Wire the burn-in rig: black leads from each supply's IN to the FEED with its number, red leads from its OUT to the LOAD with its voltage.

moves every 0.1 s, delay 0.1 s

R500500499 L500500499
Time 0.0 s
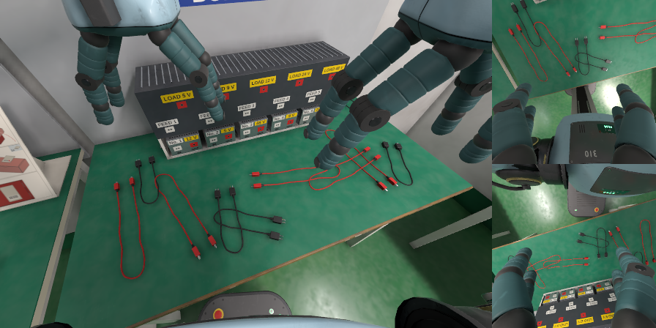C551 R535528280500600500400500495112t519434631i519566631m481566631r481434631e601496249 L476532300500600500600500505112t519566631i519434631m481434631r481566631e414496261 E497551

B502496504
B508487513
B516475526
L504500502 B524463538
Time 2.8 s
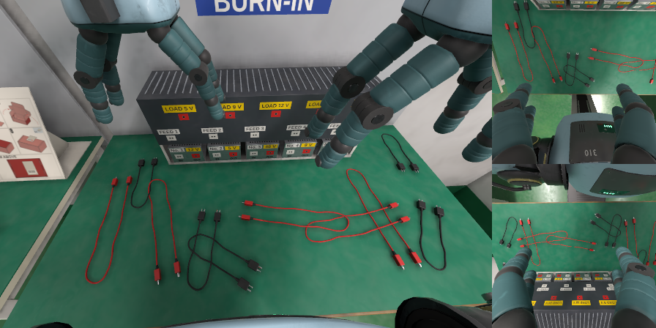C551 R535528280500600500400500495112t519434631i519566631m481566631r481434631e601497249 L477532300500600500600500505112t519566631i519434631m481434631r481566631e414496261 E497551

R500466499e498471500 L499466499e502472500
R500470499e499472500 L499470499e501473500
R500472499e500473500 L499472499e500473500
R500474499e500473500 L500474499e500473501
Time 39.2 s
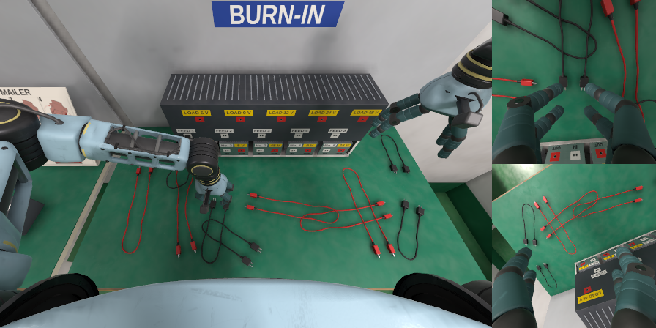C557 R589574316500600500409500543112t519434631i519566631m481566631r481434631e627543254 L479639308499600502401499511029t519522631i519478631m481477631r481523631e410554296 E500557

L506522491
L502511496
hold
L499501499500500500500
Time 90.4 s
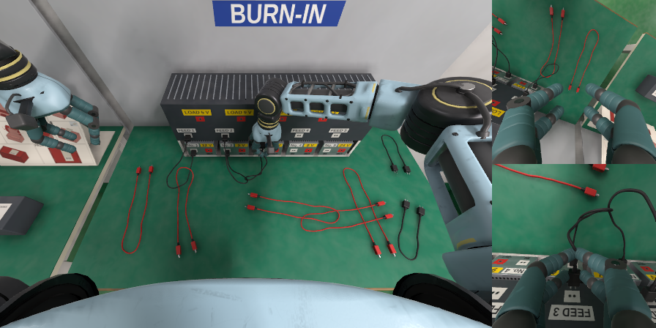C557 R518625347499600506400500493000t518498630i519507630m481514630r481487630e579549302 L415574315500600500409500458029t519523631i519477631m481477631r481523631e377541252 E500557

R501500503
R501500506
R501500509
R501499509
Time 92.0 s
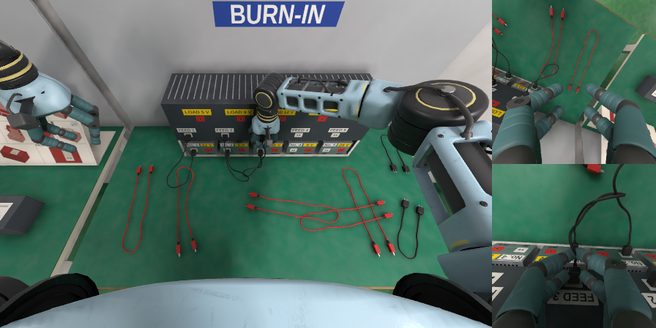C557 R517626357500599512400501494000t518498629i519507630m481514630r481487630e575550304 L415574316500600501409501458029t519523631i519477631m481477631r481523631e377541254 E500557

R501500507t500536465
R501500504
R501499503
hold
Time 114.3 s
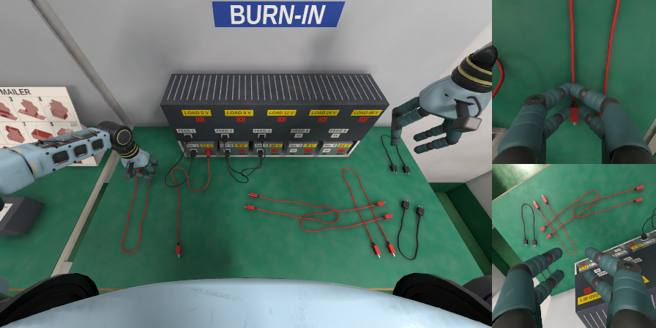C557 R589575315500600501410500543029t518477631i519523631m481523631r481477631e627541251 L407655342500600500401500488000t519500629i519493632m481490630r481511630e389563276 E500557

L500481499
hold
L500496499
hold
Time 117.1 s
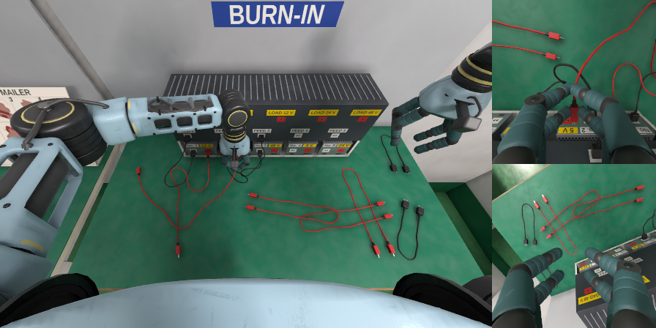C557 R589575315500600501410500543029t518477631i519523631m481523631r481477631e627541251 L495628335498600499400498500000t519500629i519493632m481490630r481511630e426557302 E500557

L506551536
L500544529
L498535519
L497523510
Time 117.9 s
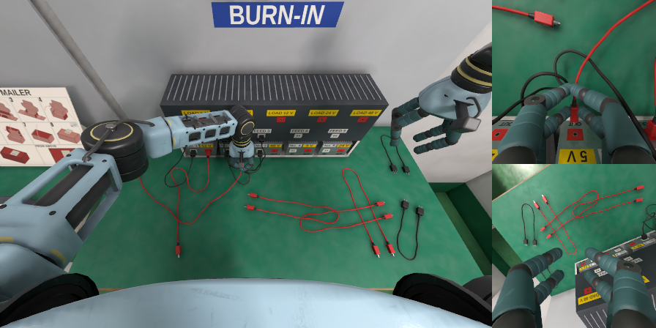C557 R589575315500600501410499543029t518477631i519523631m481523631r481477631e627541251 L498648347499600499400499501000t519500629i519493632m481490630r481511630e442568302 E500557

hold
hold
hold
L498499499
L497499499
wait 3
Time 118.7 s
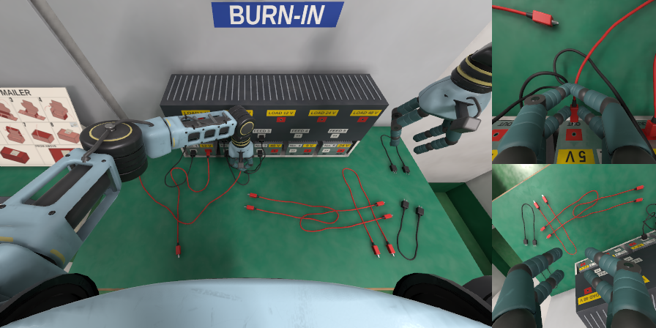C557 R589575315500600501410499543029t518477631i519523631m481523631r481477631e627541251 L497649347499600499400499501000t519500629i519493632m481490630r481511630e441568302 E500557

hold
L500500503
L500500507
L500500510
L499500510
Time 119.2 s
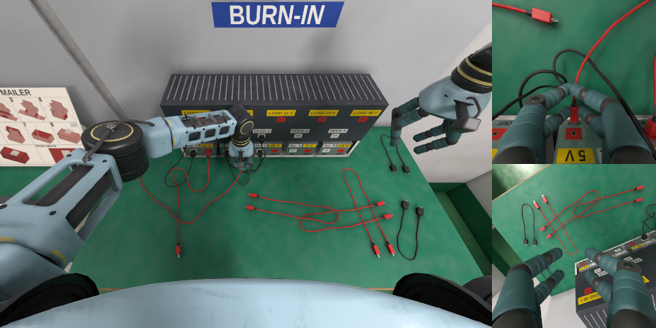C557 R589575315500600501410499543029t518477631i519523631m481523631r481477631e627541251 L498649348499600499400499501000t519500629i519493632m481490630r481511630e443569302 E500557

L499500509500500500500
L499499508
L499499507
L499499506
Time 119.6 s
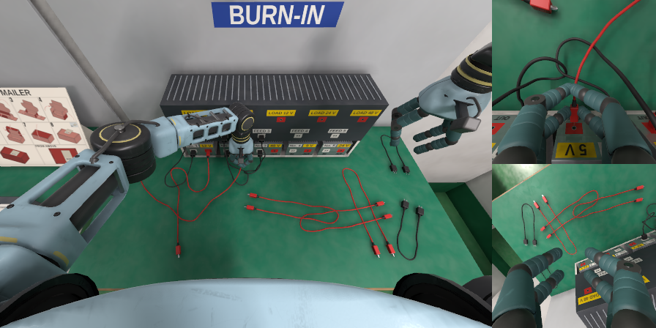C557 R589575315500600501410499543029t518477631i519523631m481523631r481477631e627541251 L498649352499600499400499501000t519500629i519493632m481490630r481511630e446569301 E500557

L499499505501500500500
L499499503503500500500
L499499502504500500500
L499498503504500500500
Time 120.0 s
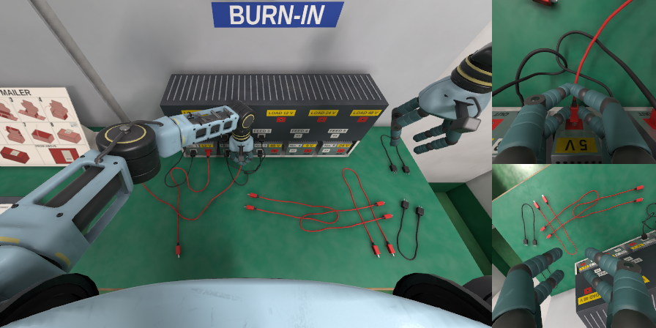C557 R589575315500600501410499543029t518477631i519523631m481523631r481477631e627541251 L498649354499600500400499501000t519500629i519493632m481490630r481511630e448569301 E500557

L499498504504500500500
L499498506504500500500
L499498506
L499498508
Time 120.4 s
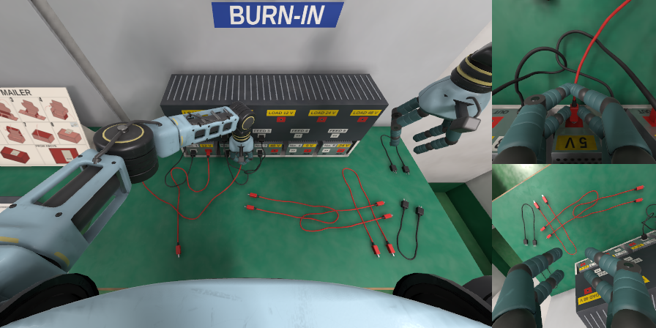C557 R589575315500600501410499543029t518477631i519523631m481523631r481477631e627541252 L498649355498600503400498500000t519500629i519493632m481490630r481511630e447569302 E500557

L499498510502500500500
L499499511
hold
L499499508502500499500
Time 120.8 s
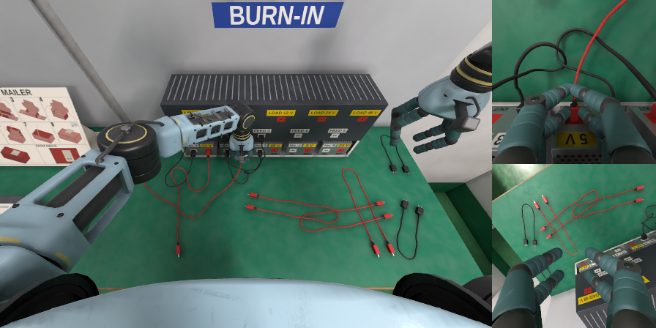C557 R589575316500600501410499543029t518477631i519523631m481523631r481477631e627541252 L498649357498600504400498500000t519500629i519493632m481490630r481511630e449569302 E500557

L499499506
L499499504
L499499503
hold
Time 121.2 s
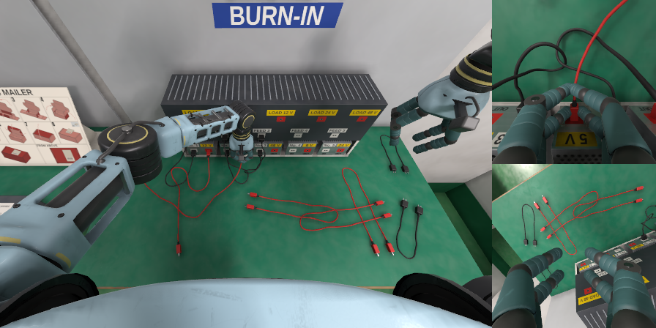C557 R589575316500600501410499543029t518477631i519523631m481523631r481477631e627541253 L498649357499600505400499500000t519500629i519493632m481490630r481511630e449569302 E500557

hold
hold
L499499501
L499499499t499464466i500551433m500548444r500450442
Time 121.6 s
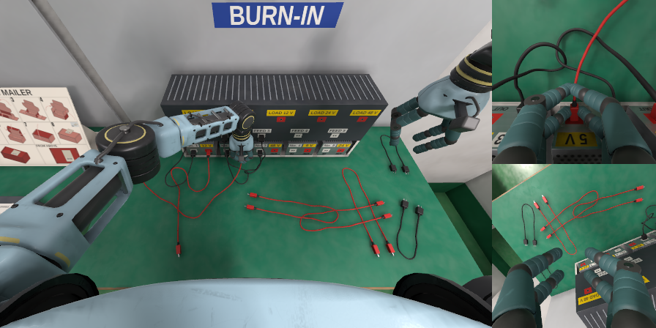C557 R589575316500600501410499543029t518477631i519523631m481523631r481477631e627541253 L498649356499600505400499500000t519500629i519493632m481490630r481511630e448569302 E500557

L499499498t499473478i500545454m500542462r500456461
Lt500497496i500520486m500518490r500480489
L499498499501500500500t500517502i500491498m500494501r500505500
Lt500519502i500487499m500490501r500508500
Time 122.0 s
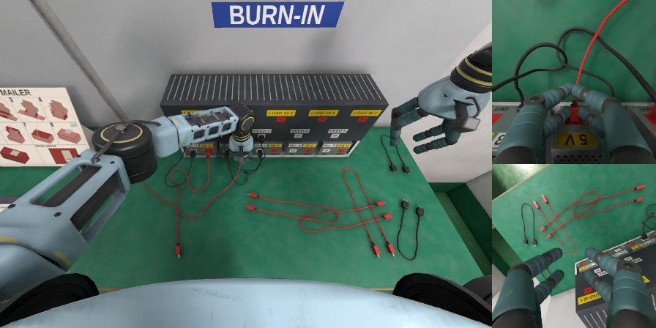C557 R589575315500600501410500543029t518477631i519523631m481523631r481477631e627541251 L498649355499600505400499500000t519504629i519493631m481489630r481513631e446569301 E500557

Lt500519502m500489501r500508500
Lt500516502m500493501r500506500
Lt500506501m500498500r500502500
L499498497t500498500r500499500
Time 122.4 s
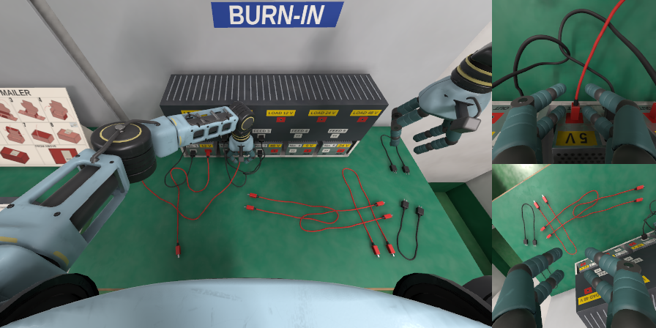C557 R589575315500600501410499543029t518477631i519523631m481523631r481477631e627541251 L497648355499600506400499500027t519524631i519481631m481480631r481521631e446569301 E500557

L499489492t500495500
L499478483e482486505
L499469465500499500500e468479505
L498464446500498500500
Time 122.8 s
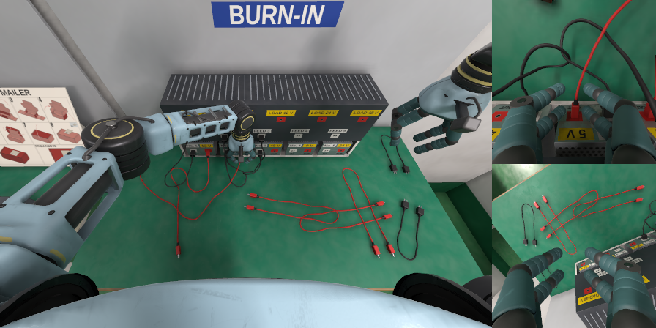C557 R589575315500600501410499543029t518477631i519523631m481523631r481477631e627541251 L498644353499600506400499500023t519520631i519480631m481480631r481520631e443567302 E500557

L498462431499496500500
L498462424499495500500
L498463422498493500500
L497465424498492500500e478483497
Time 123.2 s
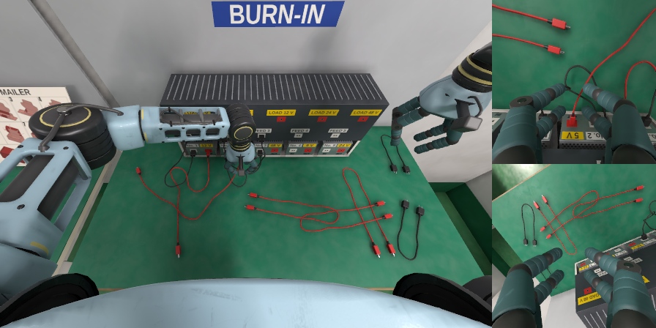C557 R589575315500600501410499543029t518477631i519523631m481523631r481477631e627541251 L498632332499600507400499496023t519520631i519480631m481480631r481519631e430560302 E500557

L491469433498492500500
L483476444498493500500
L469485462498493500500
L455494480498493500500
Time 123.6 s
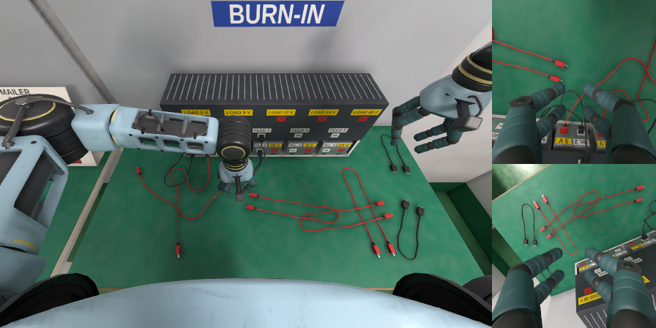C557 R589575315500600501410499543029t518477631i519523631m481523631r481477631e627541252 L494622311499600506401500488023t519520631i519480631m481480631r481519631e421554301 E500557

L440503500498492500500
L430511515498490500500
L424516524498489500500
L422518527498489500500e453500461
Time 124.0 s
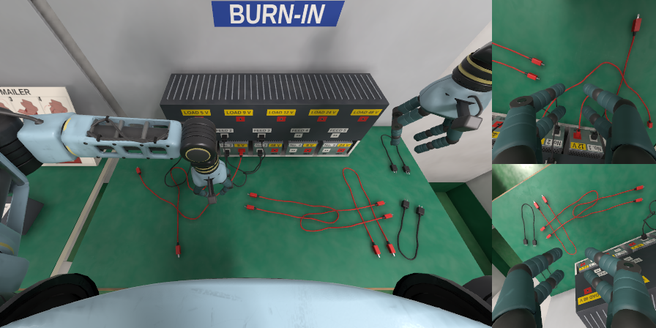C557 R589575315500600501410499543029t518477631i519523631m481523631r481477631e627541252 L476623311499600504402500478023t519520631i519480631m481480631r481519631e405554294 E500557

L421518528498489500500e459498461
L421518529499489500500e466499463
L421518529499489500500e472500466
L420519530500489500500e478501470
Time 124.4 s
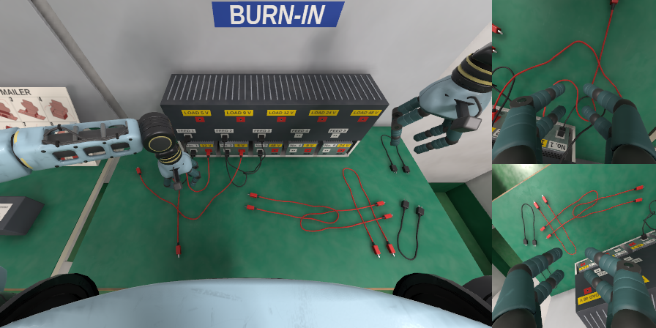C557 R589575315500600501410499543029t518477631i519523631m481523631r481477631e627541252 L451630321500600502406500466023t519520631i519480631m481480631r481519631e391554281 E500557

L420518530500489500500e485501478
L421518530500490500500
L421518530500490500500
L423519529500491500500
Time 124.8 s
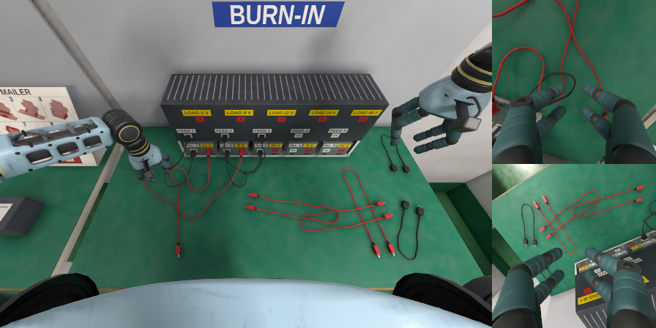C557 R589575315500600501410500543029t518477631i519523631m481523631r481477631e627541252 L425636331500600500411500455023t519520631i519480631m481480631r481519631e384554272 E500557

L429521526500492501500
L439523523500494501500
L456524517501495501500
L472524511
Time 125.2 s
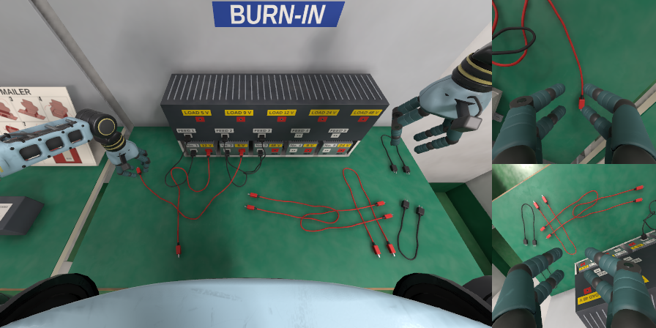C557 R589575315500600501410500543029t518477631i519523631m481523631r481477631e627541252 L402643339501600499415500448023t519520631i519480631m481480631r481519631e384557271 E500557

L487517505
L495509502
hold
L501500500500500500500
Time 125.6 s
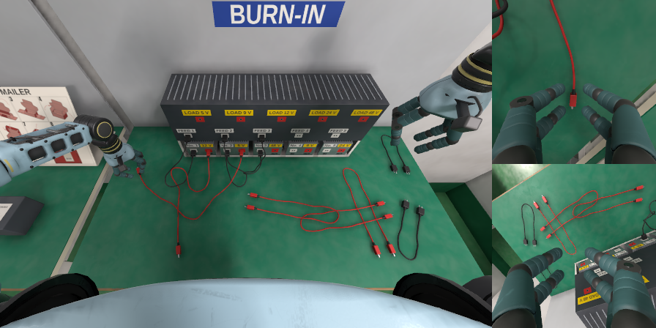C557 R589575315500600501410500543029t518477631i519523631m481523631r481477631e627541251 L397649341500600500416500446023t519520631i519480631m481480631r481519631e386560273 E500557

L501500499
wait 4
L501499499
hold
hold
L501499500
hold
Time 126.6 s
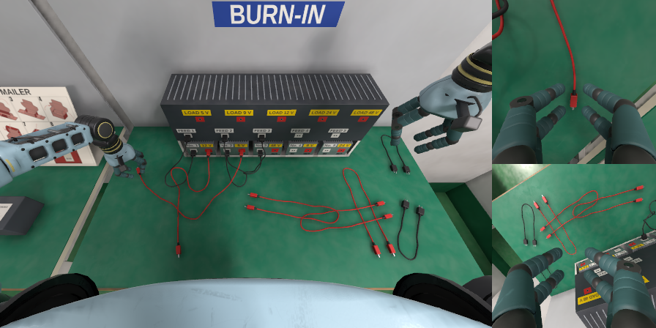C557 R589575315500600501410500543029t518477631i519523631m481523631r481477631e627541252 L397649342500600500416500446023t519520631i519480631m481480631r481519631e386560273 E500557

hold
hold
L500505498500502500500
L499511497500503500500e503502503
L499517497500504500500e505504506
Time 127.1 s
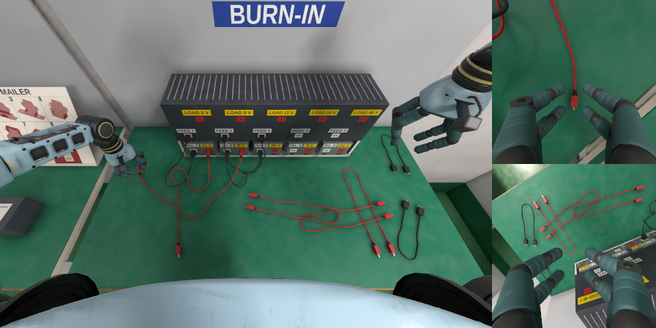C557 R589575315500600501410500543029t518477631i519523631m481523631r481477631e627541252 L398649342500600500415500447023t519520631i519480631m481480631r481519631e387560274 E500557

L499520498
L500518498500502500500
L500515499
L500510498
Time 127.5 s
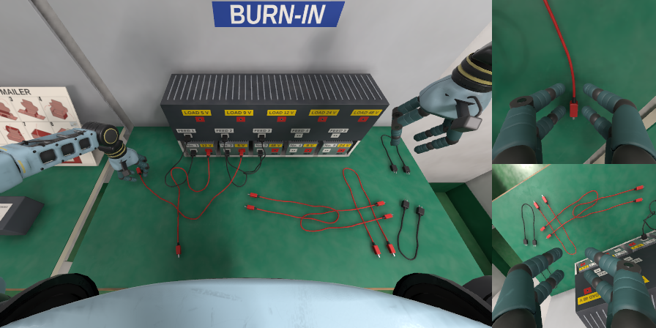C557 R589575315500600501410500543029t518477631i519523631m481523631r481477631e627541251 L397656341500600499414500450023t519520631i519480631m481480631r481519631e388562275 E500557

L500505499
hold
hold
Lt500495500i500505500m500504500r500496500
hold
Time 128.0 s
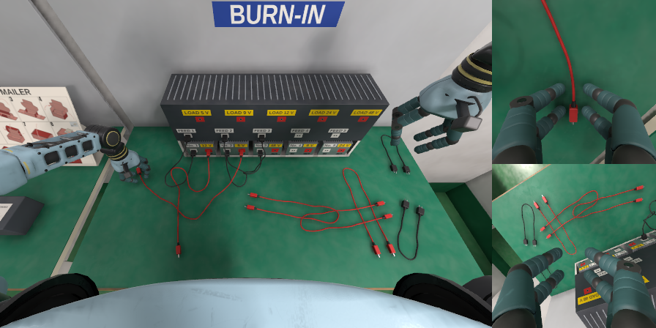C557 R589575315500600501410500543029t518477631i519523631m481523631r481477631e627541252 L397658341500600500413500450023t519520631i519480631m481480631r481519631e389563276 E500557

Lt500495500m500504500r500496500
Lt500495500i500505500m500504500r500496500
Lt500495500m500504500r500495500
Lt500495500i500504500m500504500
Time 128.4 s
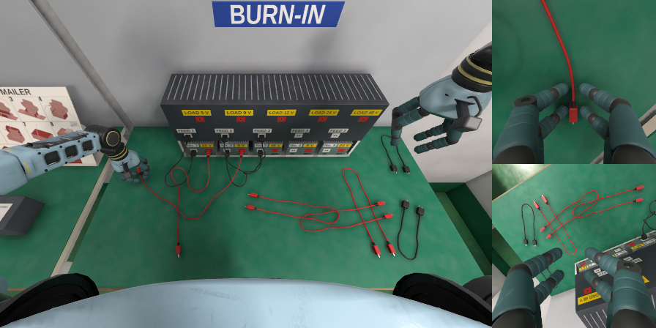C557 R589575315500600501410500543029t518477631i519523631m481523631r481477631e627541252 L397658341500600500414500450012t519514631i519485631m481484631r481516631e389563276 E500557

Lt500495500i500505500m500504500r500495500
Lt500495500m500499500r500495500
Lt500495500i500505500m500499500r500499500
Lt500495500i500505500
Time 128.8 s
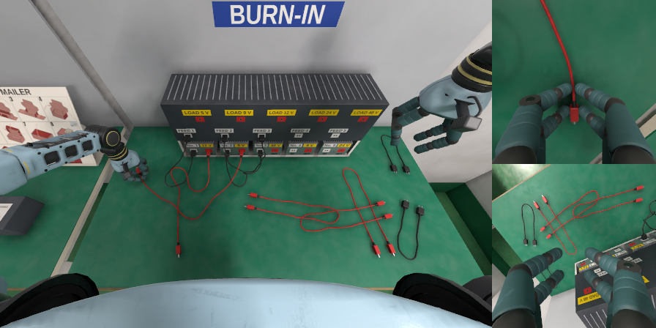C557 R589575315500600501410500543029t518477631i519523631m481523631r481477631e627541252 L397657341500600500414500450001t519508631i519490631m481487631r481514632e389563276 E500557

Lt500494500i500505500
Lt500494499i500507499
Li500508499
Li500509498
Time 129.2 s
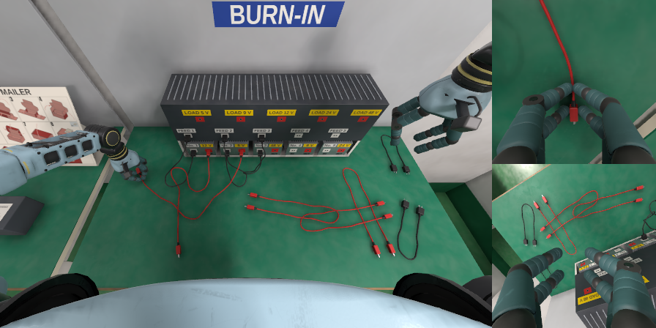C557 R589575315500600501410500543029t518477631i519523631m481523631r481477631e627541252 L397657341500600500414500450000t519506633i519491633m481486631r481514632e389563276 E500557

Lt500479488i500529482m500526486r500473485
Lt500464472i500546456m500545463r500454462
Lt500457457i500551431m500551441r500449440
L500498499t500458458i500551432m500550443
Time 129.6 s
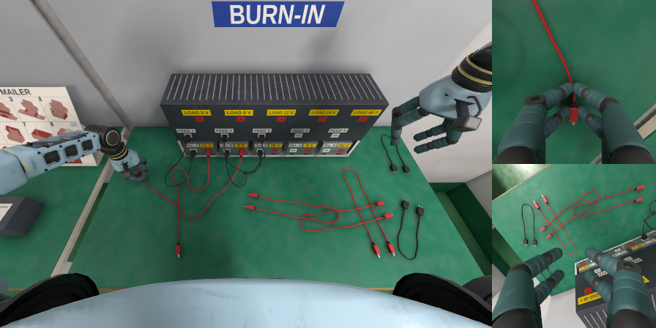C557 R589575315500600501410500543029t518477631i519523631m481523631r481477631e627541252 L397657341500600500413500450000t518505632i519493633m481489630r481511630e389563276 E500557

L499494499t500461462i500550433r500450441
L500488499t500462464
L500481499
L500476499
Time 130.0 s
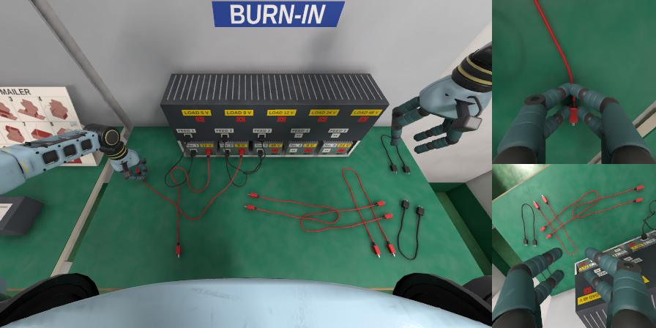C557 R589575315500600501410500543029t518477631i519523631m481523631r481477631e627541251 L397656341500600500413500450000t519500629i519493632m481489630r481511630e388562276 E500557

L500475498
L500481499
L500489499
hold
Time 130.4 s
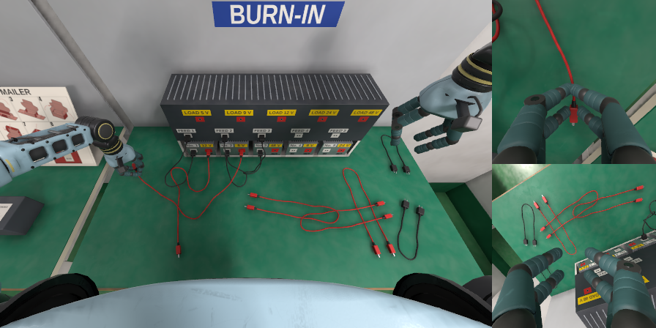C557 R589575315500600501410500543029t518477631i519523631m481523631r481477631e627541252 L397649341500600500414500450000t519500629i519493632m481489630r481511630e386559273 E500557

hold
hold
hold
L511492498500502500500
L524483497500504500500
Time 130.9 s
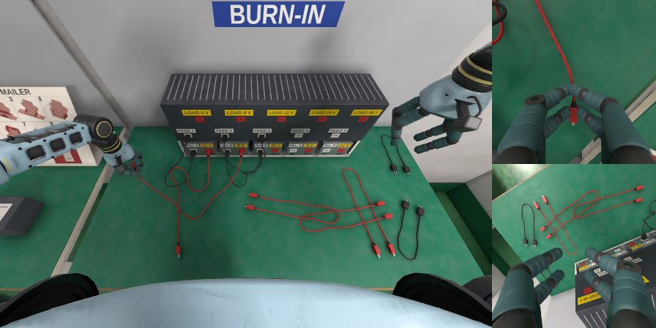C557 R589575315500600501410500543029t518477631i519523631m481523631r481477631e627541252 L397648341500600500413500450000t519500629i519493632m481489630r481511630e386559273 E500557

L540472495500508500500
L552465494500510500500
L559460493500513500500e503487507
L563458493500515500500e507485513
